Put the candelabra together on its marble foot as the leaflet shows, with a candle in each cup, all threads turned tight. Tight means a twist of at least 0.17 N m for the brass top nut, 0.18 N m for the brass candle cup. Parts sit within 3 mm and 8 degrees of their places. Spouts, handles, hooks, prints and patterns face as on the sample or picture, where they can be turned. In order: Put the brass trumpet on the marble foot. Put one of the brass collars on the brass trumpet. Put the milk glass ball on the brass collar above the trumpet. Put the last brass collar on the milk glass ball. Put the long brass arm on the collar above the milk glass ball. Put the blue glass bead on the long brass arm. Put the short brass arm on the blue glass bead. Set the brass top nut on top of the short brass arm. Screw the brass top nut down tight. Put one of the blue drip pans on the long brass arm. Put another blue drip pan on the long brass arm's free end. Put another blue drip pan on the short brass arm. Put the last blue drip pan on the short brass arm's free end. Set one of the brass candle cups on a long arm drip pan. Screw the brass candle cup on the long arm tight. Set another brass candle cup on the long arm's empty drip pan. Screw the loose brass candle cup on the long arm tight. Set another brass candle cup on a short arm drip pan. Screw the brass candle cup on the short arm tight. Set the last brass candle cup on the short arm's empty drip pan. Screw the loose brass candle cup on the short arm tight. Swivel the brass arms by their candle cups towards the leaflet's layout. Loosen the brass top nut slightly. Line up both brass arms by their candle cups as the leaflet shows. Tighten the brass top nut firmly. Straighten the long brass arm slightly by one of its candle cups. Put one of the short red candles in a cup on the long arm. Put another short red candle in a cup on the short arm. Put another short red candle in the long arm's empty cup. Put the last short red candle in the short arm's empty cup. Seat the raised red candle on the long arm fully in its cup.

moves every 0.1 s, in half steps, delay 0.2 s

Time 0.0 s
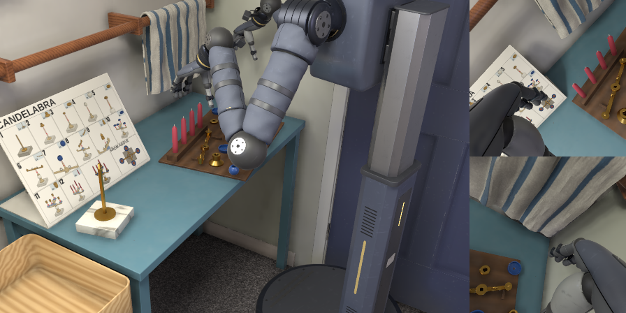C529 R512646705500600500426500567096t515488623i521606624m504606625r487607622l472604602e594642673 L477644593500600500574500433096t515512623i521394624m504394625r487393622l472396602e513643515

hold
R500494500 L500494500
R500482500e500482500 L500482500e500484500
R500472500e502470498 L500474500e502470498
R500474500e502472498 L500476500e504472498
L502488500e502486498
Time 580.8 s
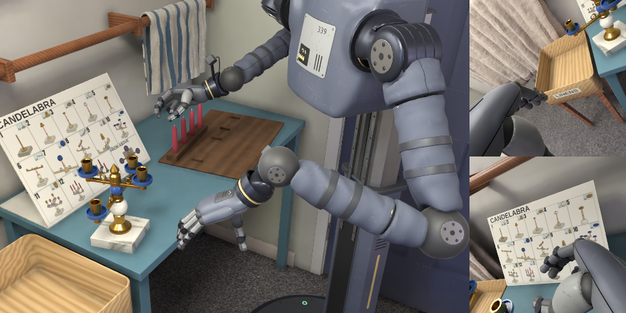C529 R456654587445548432422500563034t515523624i524571626m506572625r490540566l479539560e557607652 L498657447494600498600506494096t515512623i521395624m504393625r487393622l472396602e597636430

R538526599485522515500 L552446454504456494500
R540528601487520513500e564564345 L545452461504464494500e508496497
R546530606487518513500e526544394 L534464473502472494500
R545530612487518515500e506526444 L521478484502482496500
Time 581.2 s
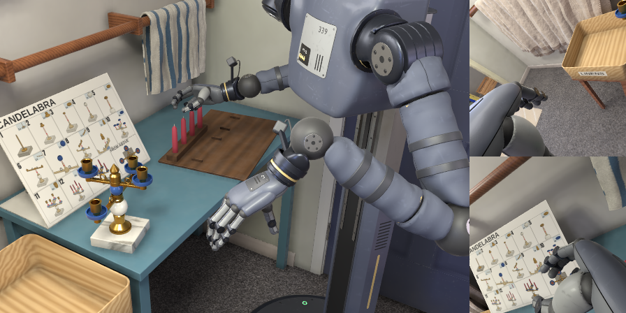C529 R465658610429534438434499575034t515523624i524571626m506572625r490540566l479539560e589618621 L511643437498600499595502530096t515512623i521395624m504393625r487393622l472396602e605633429

R543532618489516515500e493514485 L509488493500492498500
R543532618493514511500e484512505
R541534616493514510500e475518512
R541538614493512510500 L500502500
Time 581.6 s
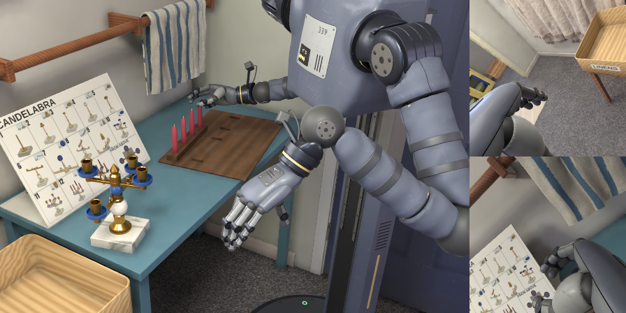C529 R475664635419520445444500583034t515523624i524571626m506572625r490540566l479539560e592625607 L516638433500600500591500541096t515512623i521395624m504393625r487393622l472396602e605632429

R539542613495510510500
R535546613495512510500
R528552606495512508500
R522554598495510508500
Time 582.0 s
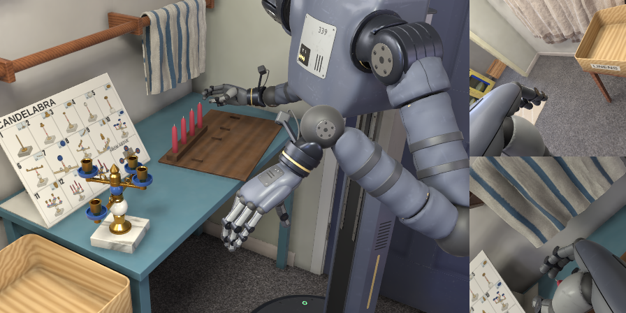C529 R483671658414513451450499587034t515523624i524571626m506572625r490540566l479539560e585629612 L516639433500600500591500541096t515512623i521395624m504393625r487393622l472396602e605632429

R512552575496508506500
R502552550498506504500
R495550538498506502500
R490542521498504502500
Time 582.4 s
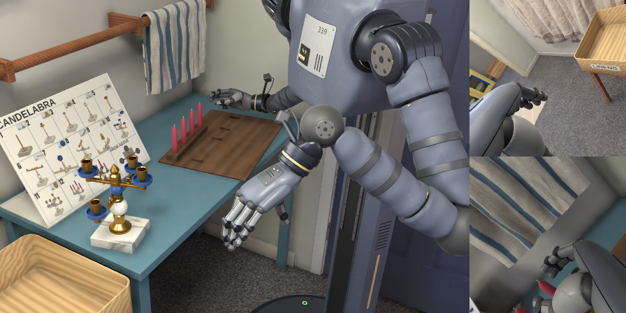C529 R487683680410505457457499590034t515523624i524571626m506572625r490540566l479539560e568634622 L516639434500600500591500541096t515512623i521395624m504393625r487393622l472396602e605632429

R487534507
R492522499
hold
hold
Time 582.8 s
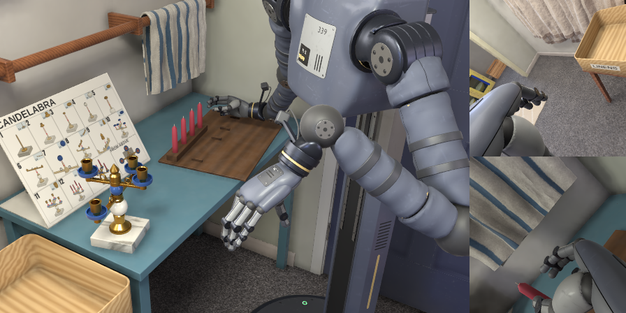C529 R485691684409502459459499591034t515523624i524571626m506572625r490540566l479539560e549636629 L516639433500600500591500541096t515512623i521395624m504393625r487393622l472396602e605632429

hold
hold
hold
Re506496504
